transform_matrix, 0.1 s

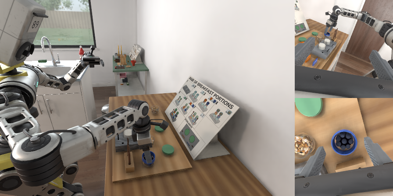R 461 -430 80, 17 -8 -98, -43 -90 0, 78. L 409 183 312, -8 -99 -7, -99 7 8, 110. Base. Camera 226 -802 544, 47 77 -44, 86 -51 2
right matrix: 0.889 -0.426 0.169 0.461 -0.418 -0.905 -0.084 -0.430 0.189 0.004 -0.982 0.080; gripper: 0.078
left matrix: 0.072 -0.994 -0.080 0.409 -0.075 0.074 -0.994 0.183 0.995 0.078 -0.069 0.312; gripper: 0.110
base: 0.000 0.000 0.000

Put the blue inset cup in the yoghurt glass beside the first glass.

right matrix: 0.889 -0.426 0.170 0.462 -0.418 -0.905 -0.084 -0.430 0.189 0.004 -0.982 0.061
